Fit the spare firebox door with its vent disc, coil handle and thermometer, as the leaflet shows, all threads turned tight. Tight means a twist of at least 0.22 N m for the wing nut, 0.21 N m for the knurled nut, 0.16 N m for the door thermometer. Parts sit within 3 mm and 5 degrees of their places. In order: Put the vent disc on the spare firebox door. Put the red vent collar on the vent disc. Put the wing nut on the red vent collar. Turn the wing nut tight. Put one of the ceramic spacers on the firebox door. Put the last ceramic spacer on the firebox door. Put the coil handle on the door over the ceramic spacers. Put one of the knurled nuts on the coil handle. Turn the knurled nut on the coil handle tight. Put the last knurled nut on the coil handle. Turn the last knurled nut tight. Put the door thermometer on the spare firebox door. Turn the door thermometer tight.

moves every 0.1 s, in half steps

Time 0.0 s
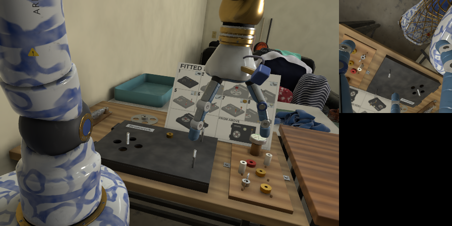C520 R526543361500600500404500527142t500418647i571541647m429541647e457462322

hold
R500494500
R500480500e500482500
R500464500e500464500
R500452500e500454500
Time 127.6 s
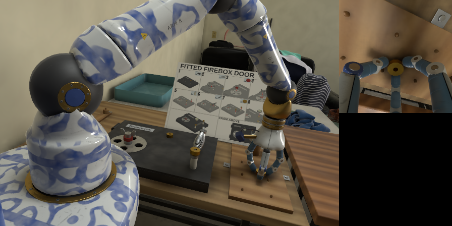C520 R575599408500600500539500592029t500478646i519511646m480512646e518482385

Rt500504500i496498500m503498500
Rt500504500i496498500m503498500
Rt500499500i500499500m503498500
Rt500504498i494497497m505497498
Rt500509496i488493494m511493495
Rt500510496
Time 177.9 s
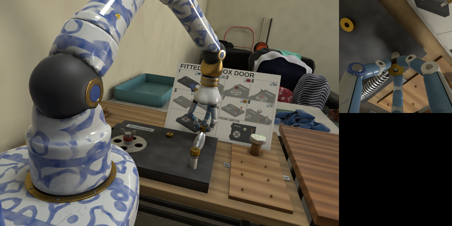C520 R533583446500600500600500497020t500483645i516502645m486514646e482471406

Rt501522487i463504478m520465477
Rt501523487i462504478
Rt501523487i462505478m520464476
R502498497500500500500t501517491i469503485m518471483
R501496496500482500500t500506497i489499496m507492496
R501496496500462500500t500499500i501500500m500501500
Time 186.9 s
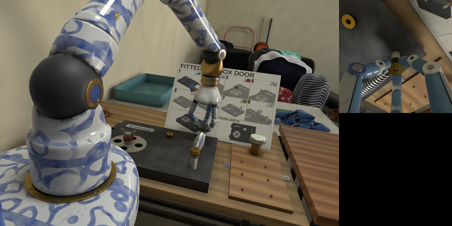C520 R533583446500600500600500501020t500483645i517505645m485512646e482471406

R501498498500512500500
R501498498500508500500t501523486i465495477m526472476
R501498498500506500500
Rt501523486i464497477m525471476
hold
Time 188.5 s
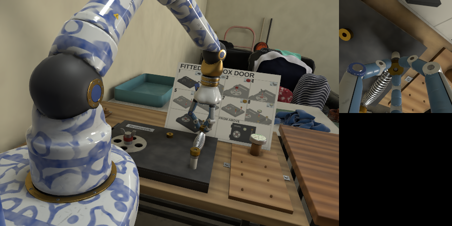C520 R533583446500600500598500478020t500483645i516506645m484511647e480471407

R500498497500504500500t501523487i463502478
Rt501523487m525468474
Rt501522487
R501498496500500500500t501517491i471499484m524476481
R501498496500488500500t500506497i491498496m508492495
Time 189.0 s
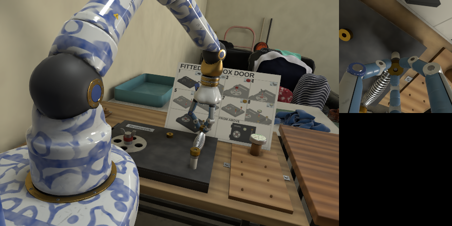C520 R534583446500600500598500478021t500483645i516507645m482509647e480471407

R501498496500476500500t500499500i501500500m501501500
R501496496500468500500t500499500i501500500m500502500
R500492497500468500500t500499500i501501500m499502500
R504472498500474500500t500499500i501501500m499502500
R512454497500476500500t500496500i504503500m495503500
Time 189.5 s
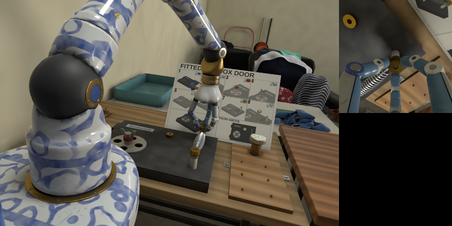C520 R534580446500600500600500503026t500479646i519508646m481511647e481469405

R535462495499450502500t500488500i509507500m491505500
R559482493499418502500t500484500i513510500m487507499
R575498493498400499500t500484500i514510500m487507499
R579500491500394500500
R579500491500392500500
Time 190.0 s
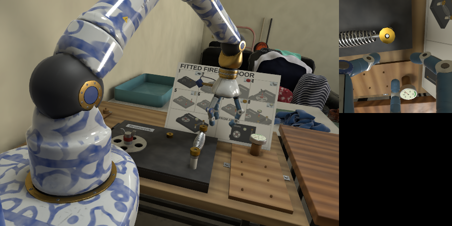C520 R547575444500600500579500561060t500461646i533518646m467519646e493471400

R579500491500392500500
R579500491500390500500
R580500492501392498500
R583506492501402498500
R579516491501420498500
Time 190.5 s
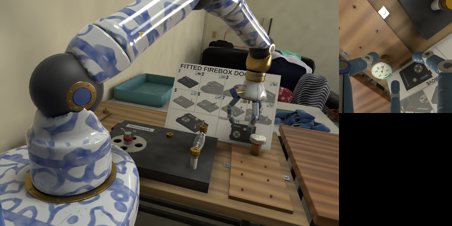C520 R570575442499600500485500599067t500459646i536520646m464520646e511482395

R566524491501452498500
R548526495501480498500
R527518498
R513508500
hold
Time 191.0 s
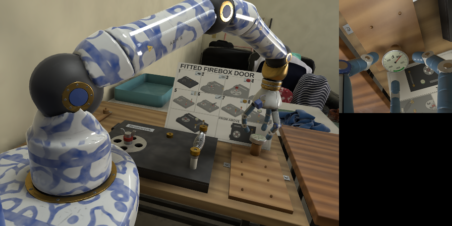C520 R581580441499600500463500593067t500459646i536520646m464520646e519492395

hold
hold
R499508502
R499516502
R500520500
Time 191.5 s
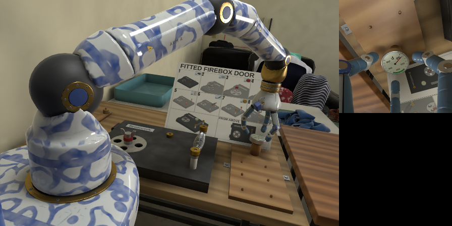C520 R581582441500600500464500593067t500459646i536520646m464520646e519493395

R500520500
R500520500
R500520500
R500512500
R500504500
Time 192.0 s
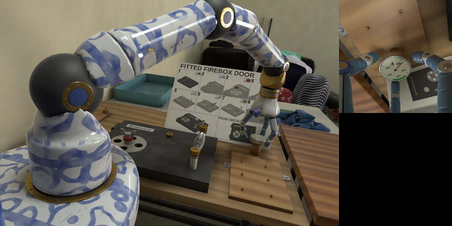C520 R581587441500600500464500593067t500459646i536520646m464520646e520495395

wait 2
Rt500504500i496498500m504498500
hold
Rt500504500m504498500
Rt500504500i496498500m504498500
Rt500504500i496498500m504498500
Rt500504500m504498500
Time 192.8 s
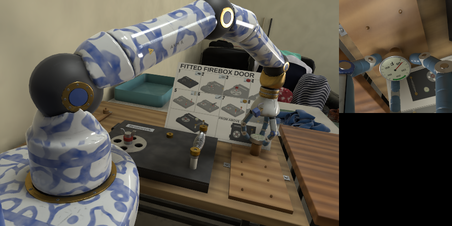C520 R581587441500600500464500593055t500465646i531518646m469518646e520495395

Rt500504500i496498500m501500500
Rt500499500m499500500
Rt500502499m503498499
Rt500509498i490494497m512493497
Rt500516495i483490493m520489493
Rt500517494i480489491m521488491
R500486500
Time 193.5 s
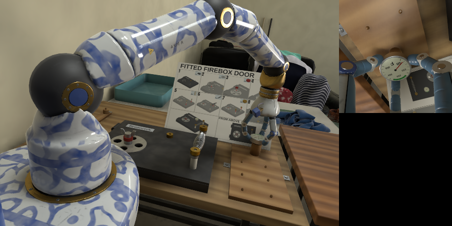C520 R581587441500600500464500593049t500468646i528516646m472517646e520495395

R500460500
R500436500m520487492
R498418499t500515495
R485416503
R461422507
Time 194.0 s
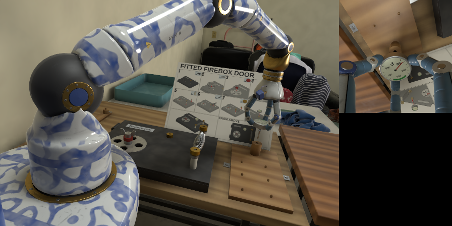C520 R580571441500600501464499593049t500468646i528516646m471517646e517487393

R428444514
R395470519e429426502
R373490524e422430505
R365498525
R366500524
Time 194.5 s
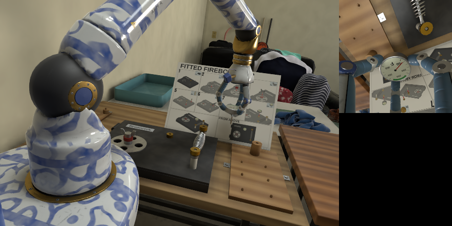C520 R553563446501600501464500593049t500468646i528516646m471517646e499469393

R366500524
R366502526
R370504525499502502500
R386518521
R408536516
